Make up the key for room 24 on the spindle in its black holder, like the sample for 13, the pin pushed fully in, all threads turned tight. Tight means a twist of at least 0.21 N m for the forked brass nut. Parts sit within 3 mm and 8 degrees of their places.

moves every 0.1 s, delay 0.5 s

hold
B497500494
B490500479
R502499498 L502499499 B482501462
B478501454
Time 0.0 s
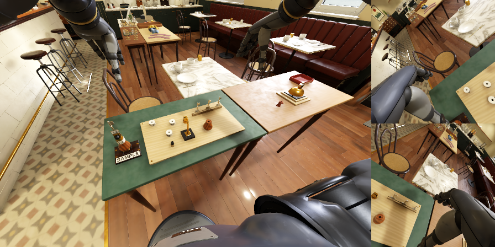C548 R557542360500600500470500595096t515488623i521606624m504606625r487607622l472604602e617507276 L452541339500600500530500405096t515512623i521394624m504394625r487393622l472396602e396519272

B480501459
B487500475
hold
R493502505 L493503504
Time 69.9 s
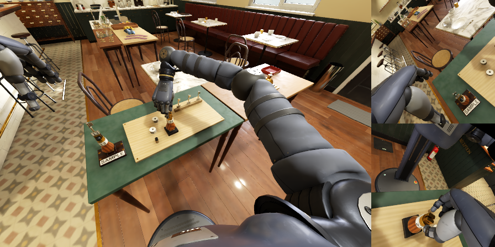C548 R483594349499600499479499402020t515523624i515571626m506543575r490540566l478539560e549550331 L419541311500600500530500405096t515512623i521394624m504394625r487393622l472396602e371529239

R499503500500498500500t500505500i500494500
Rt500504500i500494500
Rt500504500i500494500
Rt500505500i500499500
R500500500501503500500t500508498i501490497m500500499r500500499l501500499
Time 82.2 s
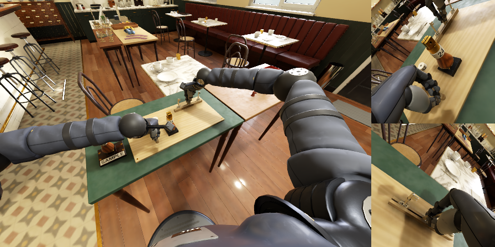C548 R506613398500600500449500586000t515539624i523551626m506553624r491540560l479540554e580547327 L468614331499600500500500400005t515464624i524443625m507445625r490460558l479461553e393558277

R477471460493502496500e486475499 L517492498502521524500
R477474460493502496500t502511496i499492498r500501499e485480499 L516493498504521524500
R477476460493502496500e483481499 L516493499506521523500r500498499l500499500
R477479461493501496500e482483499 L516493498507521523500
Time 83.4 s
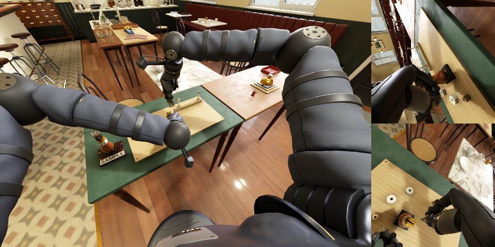C548 R483582355514596476456528586000t515540624i524552626m506554625r490542556l478542551e565525326 L483601332432555548433478429005t516464624i524443625m507445625r490457556l478458551e428533293

R500500500 L500499506511513509500e487514498
L498500507509510506500e486513497
L497501507505506504500e488510497
L496501506503503502500e492505498
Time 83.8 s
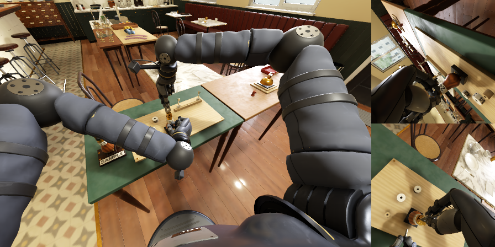C548 R481585352514595473457530585000t515540624i524552626m506554625r490542556l478542551e564525326 L488598334438526574422471445005t516464624i524443625m507445625r490457556l478458551e429539295

Le495501499
L499500501
L500500500
hold
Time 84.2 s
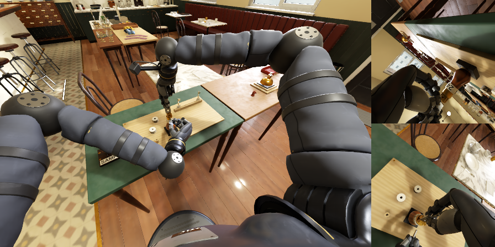C548 R481586352514595473457530585000t515540624i524552626m506554625r490542556l478542551e564526326 L489597338454502589416466457005t516464624i524443625m507445625r490457556l478458551e423547294

hold
R500500499501502498500
R500500499501505497500
R500500499502506497500
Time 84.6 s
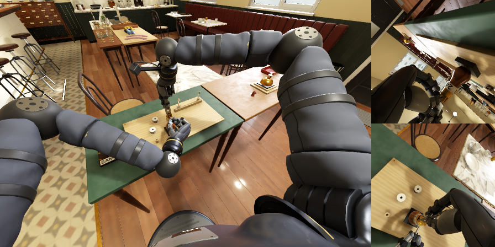C548 R481586352514595473457530585000t515540624i524552626m506554625r490542556l478542551e564526326 L488597339455500589416466458005t516464624i524443625m507445625r490457556l478458551e421548294

R500501500502505497500
R500501499501504498500 L500500500500500501500
R500500500501503499500 Lt500491497m499506497
R500500500
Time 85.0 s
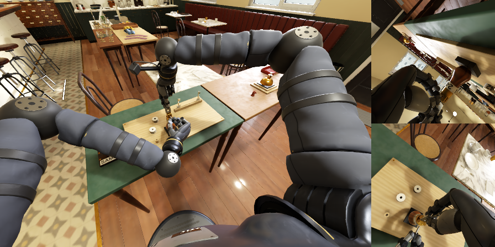C548 R481586352515595474460530586000t515540624i524552626m506554625r490542556l478542551e563525326 L488597339455500589416466458005t516464624i524443625m507445625r490457556l478458551e421548294

R500501500500500499500
R500502500t503512496i497492496r500501499
hold
R500501501501500501500
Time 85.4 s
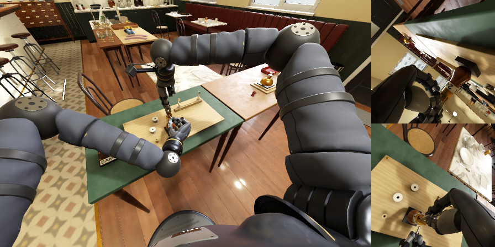C548 R482586352516595474467530589000t515540624i524552626m506554625r490542556l478542551e561524326 L488597339455500589416466458005t516464624i524443625m507445625r490457556l478458551e422548294

R500500500503500502500
R501500497507500503500
R503499495512500506500
R504499493514500507500
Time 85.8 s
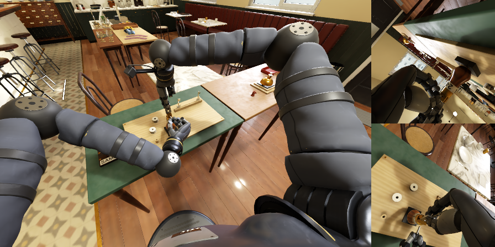C548 R482587352517595475468530590000t515540624i524552626m506554625r490543556l478542551e560524326 L488597339455500589416466458004t516464624i524443625m506447624r490457556l478458551e422548294

R504500493514501507500
R503500493514500507500e511493495
R502500493513500506500e509495496
R501500495508500504500
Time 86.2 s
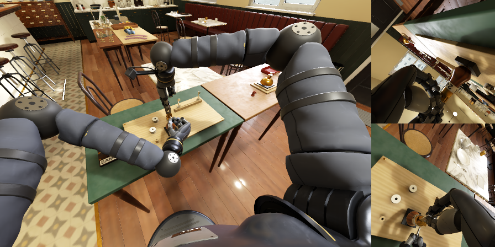C548 R482587352514597482467521592000t515540624i523552625m506554625r490543556l478542551e564523325 L488597339455500589416466458004t516464624i524443625m506447624r490457556l478458551e422548294

hold
hold
Lt499491497m500504498
hold
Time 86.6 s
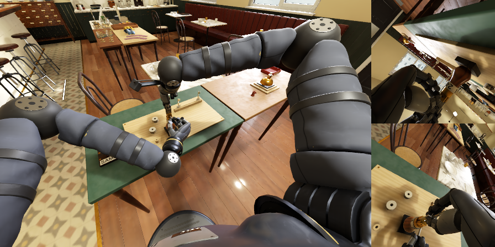C548 R483587350503600504466497594000t515540624i523552625m506554625r490543556l478542551e570521323 L488597339455500589416466458004t516464624i524443625m506447624r490457556l478458551e421548294

R500503500500500498500
R500507500500501497500
R499507500500501497500
R500506500
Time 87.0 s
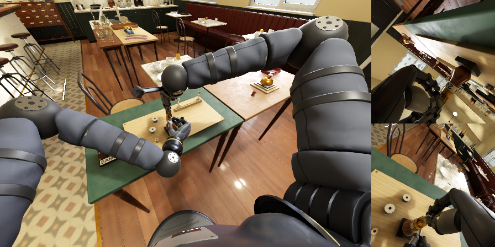C548 R483587349500600509466492594000t515540624i523552625m506554625r490543556l478542551e570521323 L488597339455500589416466458004t516464624i524443625m506447624r490457556l478458551e422548294

R500505500
R500504499
hold
Rt503511496i499493497
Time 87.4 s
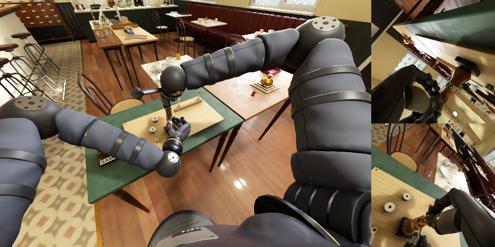C548 R483589349503600508467493594000t515540624i523552625m506554625r490543556l478542551e568522324 L488597339455500589416466458004t516464624i525443625m506447624r490457556l478458551e421548294

hold
hold
L500499501e494505499
L499499502499501499500e493506498
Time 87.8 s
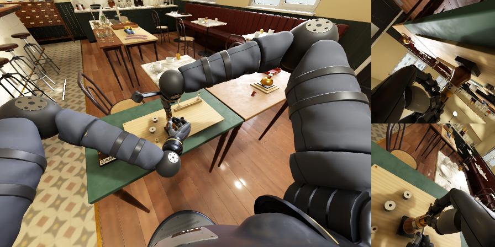C548 R483591349504600509467493594000t515540624i523552625m506554625r490543556l478542551e568522324 L488597339455500589416466458004t516464624i525443625m506447624r490457556l478458551e421548294

L498500503e490508497
R500501500 L498500503e492509498
L498500502e493510498
L499499503e495507498
L499500503e494507498
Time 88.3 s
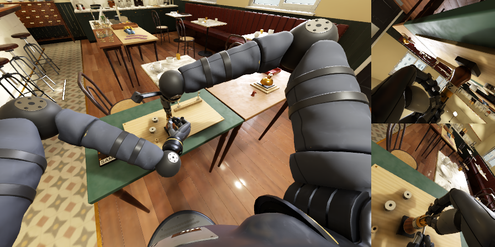C548 R483591349504600509467493594000t515540624i524552625m506554625r490543556l478542551e567522324 L488597339455500589416466458004t516464624i525443625m506447624r490457556l478458551e420549293

L498499503e495506498
L498500503e495506498
L498500504t499490497i498506498
L498500504500500500500t499488497i498507498m500505498
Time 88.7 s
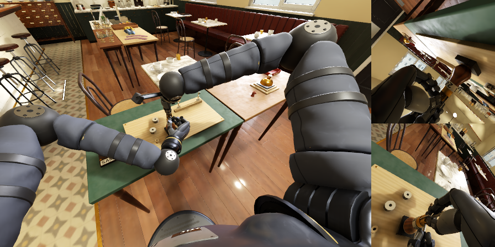C548 R483591349504600509467493594000t516540624i524552625m506554625r490543556l478542551e568523324 L487597340456501590416466459004t516464624i525443625m506447624r490457556l478458551e417554292

L497500504t500487496
L497499505
Rt501510497m499493497 L497499506i498507497
hold
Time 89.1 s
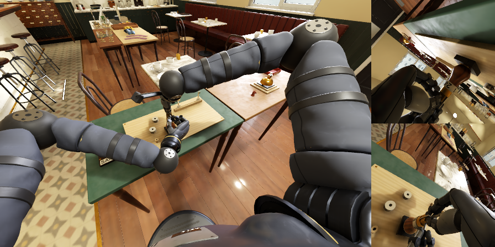C548 R483591349504600509467493594000t516540624i524552625m506555625r490543556l478542551e568522324 L487597341456501590415466459004t515464624i525443625m506447624r490457556l478458551e415555292

hold
hold
L498500502
Rt502507498i498493498m500494497 L499500500t501491497i499506498m500504498
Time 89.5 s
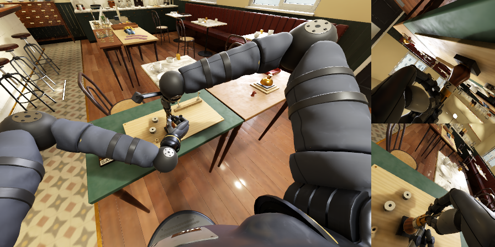C548 R483591349504600509467493594000t516541624i524553625m506556625r490543556l478542551e568523325 L487597342456501590415466459004t515464624i524443626m506447624r490457556l478458551e415556291

Rt501502499i499498499m500498499 L500500499t500497499i500502499m500501499
Rt500499500i500501500m500501500 L500499498t500501500i500499500m500499500
Rt500499500i500503500m500503501 L500499499t500502500i500498500m500498500
Rt500498500i500504500m500504500 L500500498t500503500i499497500m500497500
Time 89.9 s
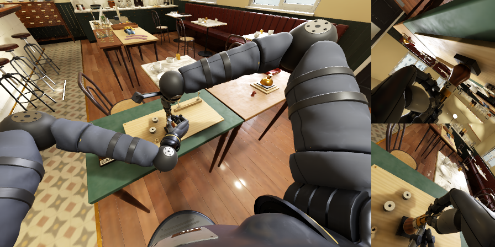C548 R483591350504600509467493594000t515541624i524553625m506556626r490543556l478542551e568523325 L487597342456501590415466459004t515464624i524443625m506447624r490457556l478458551e415556291

R501500500498500503500t500496500i500505500m500505500 L503500490500499500500t500504500i499496500m500495500
R501499500496499507500t500488500i500512500m500511500r500498504l500499503 L505500480500498500500t500510500i500488500m500484501r500502504l501502503
R503499500495497511500t500480500i500519500m500518500r500499503 L495500474500494500500i500490500m500486501l500501503e505506502
R505499500494496514500t500477500i500522500m500520500r500498507l501498506 L482500472500490500500i500495500m500491501r500502507l500501504e502506500
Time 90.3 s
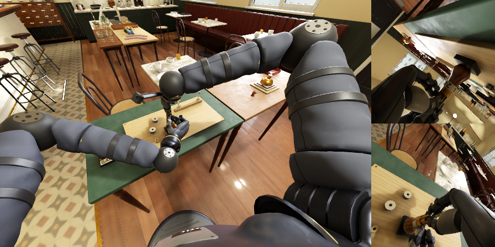C548 R483591349504600509467493594002t515539624i524554626m506557626r490543556l478542551e568523324 L487597342456501590415466459007t515465625i524441625m506446624r490457556l478458551e415556291

R504500500493496515500m500513500r500499504l500499503 L478500474500489500500r500501504l500501502e499505500
R503501500492497515500 L480500478500490500500r500500504l501502504
R503501501492497515500r500500502l500500502 L485500484500492500500r500500502
R504500501492496515500e527514492 L490500489500494500500r500500502l501501503
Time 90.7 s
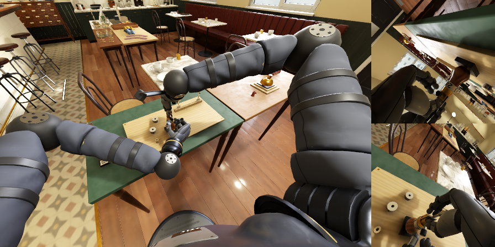C548 R483591349497600504466495594018t515532624i524563626m506566626r490542558l478541552e571524324 L488597336454501589416466457023t515472625i524432625m506435625r490458558l478459553e417557292

R504500500493497513500r500500502 L495500493r500500502
R504500500494498511500r500500502l501500502
R503501499494498510500
R504501499495498509500
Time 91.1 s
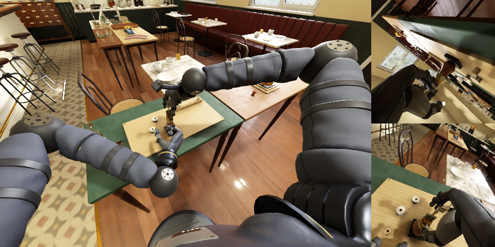C548 R484591349472596491461497592055t515512624i524582626m506582626r490541563l478539556e587533322 L478597324440502580424466444031t515476624i524430625m506430625r490459564l479461557e417560292

R504501499496498508500r500500501 Lr500501500
R503501499496498506500
R501505498498499503500
R498509498
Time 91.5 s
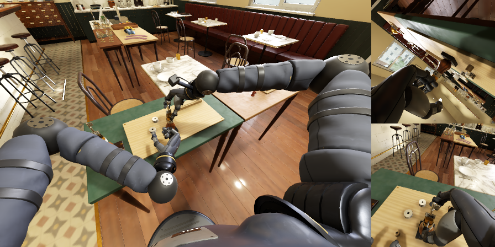C548 R485591348458589482458499591056t515512624i524582625m506582626r490541565l479539559e594537319 L476597322438502579426466442031t515476624i524430625m506430625r490459566l479461559e417561292

R497511498
R497511498
hold
hold
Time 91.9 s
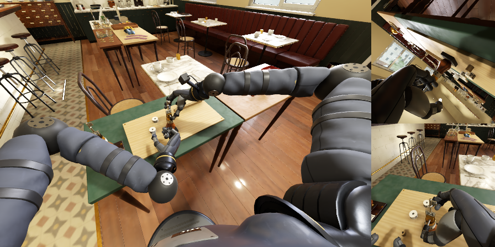C548 R486592347449582475456500590056t515512624i524582625m506582626r490541566l479539559e599542317 L476597322438502579426466442031t515476624i524430625m506430625r490460566l479461559e417561292

R500500500
hold
Rt500504500i500496500m500495500
Rt500505500i500495500
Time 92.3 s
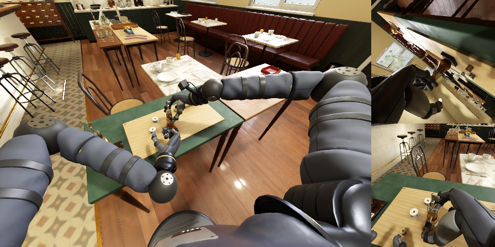C548 R485596346449582475456500590056t515512624i524582625m506582626r490541566l479539559e598544318 L476597322438502579426466442031t515476624i524430625m506430625r490460566l479461559e417561292

R500500501500501500500t500505500i500495500m500494500
Rt500504500i500495500m500494500
R500500501t500504500i500495500m500494500
R499500501t500499500i500494500m500499499
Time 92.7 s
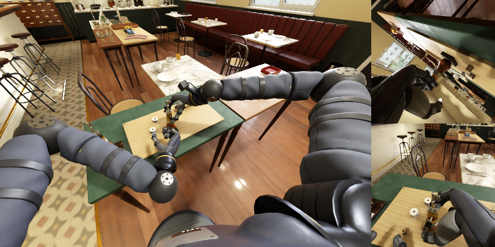C548 R485596347449582475456500590054t515512624i524581626m506581626r490541566l479539559e598544318 L476597322438502579426466442031t515476624i524430625m506430625r490460566l479461559e417561292

R499500501i500494500m500500499
R499500501t500507499i499498499m500496498
R499500501t501523496i499493498m500489497r500500498l500500498
Rt503538489i498485496m499483495r500500497
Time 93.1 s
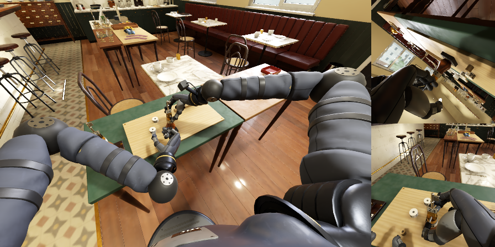C548 R485596347449582476457499590044t515516625i524575626m506575626r490541566l479539559e598544318 L476597322438502579426466442031t515476624i524430625m506430625r490460566l479461559e417561292

R500500501t505545483i498479494m499479492l500500497
R500500501t504542484i497479494m499478492r500500497
R499500501t503538484i497477492m499476490r500500497l501501498
R499500501m499475490r500500497l501501498
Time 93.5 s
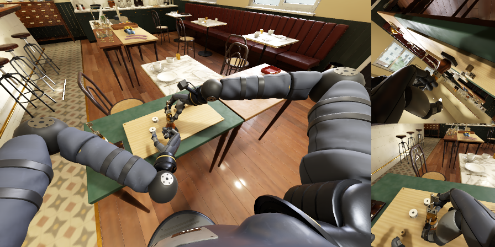C548 R485596348449582476457500590042t515515624i524573625m506573625r490541566l479539559e598544318 L476597322438502579426466442031t515476624i524430625m506430625r490460566l479461559e417561292

Ri498478493r500500497l501501498
R500501501m500477490r500500497l500500498
R500501502t504539483l500500498
Rt504539483i498478493m500476490r499501498l500500498
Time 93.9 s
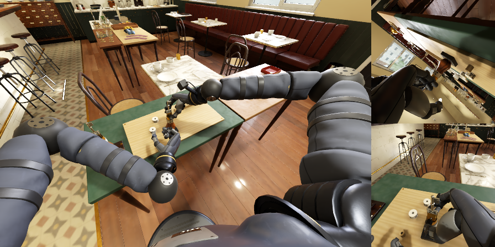C548 R484596348449582476457499590031t516525623i523570625m506571625r490540562l479539556e597544318 L476597322438502579426466442031t515476624i524430625m506430625r490460566l479461559e417561292

Rr499501498l500501498
hold
Rt503531489i497484495m497482493r500501499
R500500499t501511497i499495498m498494498r500500501l500500501
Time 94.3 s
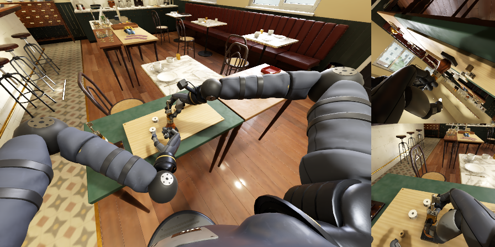C548 R484596349449582476456499590025t515527623i523567625m506568625r491540559l479540553e597544319 L476597322438502579426466442031t515476624i524430625m506430625r490460566l479461559e417561292

R500500498t500499500i500501500m499501500l500499501
Rt500498500i500503500m500503500
Rt500497500i500503500m500504500
Rt500497500i500504500m500504500
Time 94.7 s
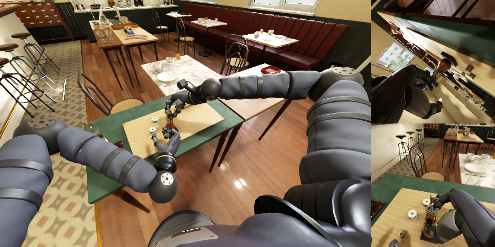C548 R484596349449582476457499590025t515526623i524565625m510566625r490541557l478541551e597544319 L476597322438502579426466442031t515476624i524430625m506430625r490460566l479461559e417561292

Rt500489500i500511500m499511500r500499503l500500502
Rm498509500r500498503
Rt501493501r500499506l501499505
hold
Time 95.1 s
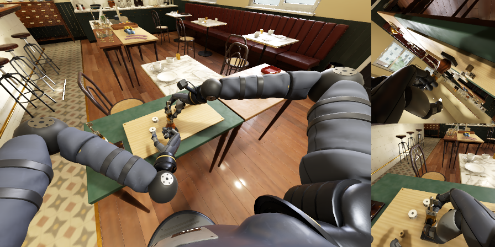C548 R484596348449582476457500590030t514524624i524568625m509569625r490541558l478540552e597544318 L476597322438502579426466442031t515476624i524430625m506430625r490460566l479461559e417561292

Rl501499504
Rr500500502l500500502
R501498500t500497500i500504500m499504500l500500502 L499499499
R505492502t500490500i500511500m499511500r500501501 L496497495
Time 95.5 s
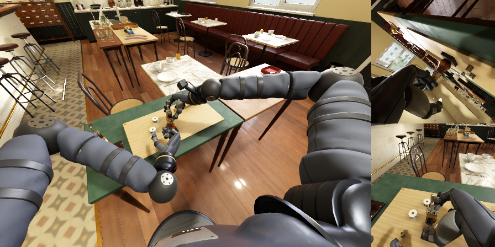C548 R484596348449582476457500590051t515513624i524579625m507580625r490539561l478540555e597544318 L476597322438502579426466442031t515476624i524430625m506430625r490460566l479461559e417561292

R510483505e509489493 L493495490
R514475507 L491494487
R516470507 L490493486
R516468507 L490493487
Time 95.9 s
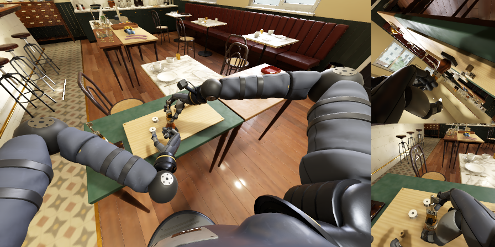C548 R485596348449582476457500590054t515512625i524581625m507581625r490540565l479539559e597544318 L476597322438502579426466442031t515476624i524430625m506430625r490460566l479461559e417561292

R515469507 L491494488
R512473506 L492495489
R509477505 L493496491
R507483504
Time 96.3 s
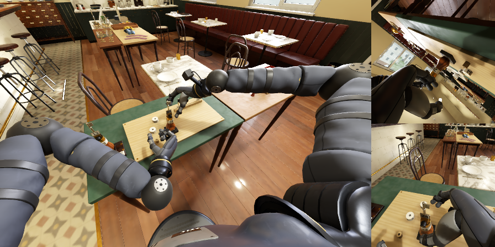C548 R489588351449582476457500590072t515503625i524590625m506591625r490540566l479539560e600540316 L473595318439502579425466443031t515476624i524430625m506430625r490460566l479461559e415560291

R505489502
R503494501 L500500500
Re501495498
R500500500
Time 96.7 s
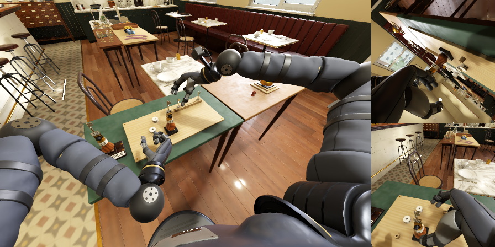C548 R496574354449582476457499590073t515503625i524591625m506591625r490540566l479539560e605537311 L469592312439502579425466443031t515476624i524430625m506430625r490460566l479461559e411559289

hold
hold
hold
R500500500
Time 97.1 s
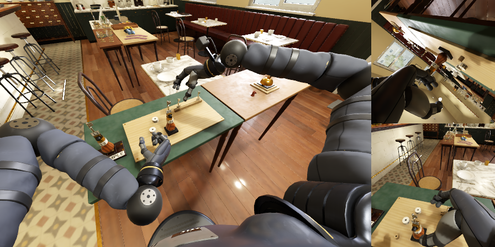C548 R497571354449582476457499590073t515503625i524591625m506591625r490540566l479539560e606536310 L469592312438502579426466442031t515476624i524430625m506430625r490460566l479461559e411559289

hold
hold
hold
hold
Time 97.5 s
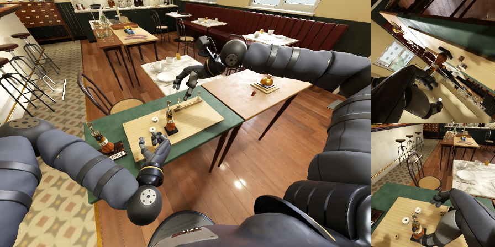C548 R497571354449582476457500590073t515503625i524591625m506591625r490540566l479539560e606536310 L469592312438502579426466442031t515476624i524430625m506430625r490460566l479461559e411559289

hold
hold
hold
hold
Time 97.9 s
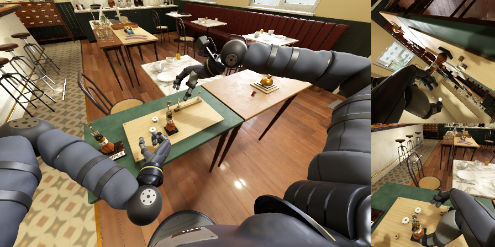C548 R497571354449582476457500590073t515503625i524591625m506591625r490540566l479539560e606536310 L469592312438502579426466442031t515476624i524430625m506430625r490460566l479461559e411559289

done
